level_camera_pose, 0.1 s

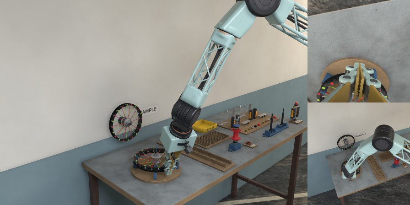R 62 664 1226, -17 91 37, -90 0 -43, 0. Base. Camera 733, 0 28 96, 100 0 0
R515666557483591537410500457000 B500500500

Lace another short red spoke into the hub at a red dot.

hold
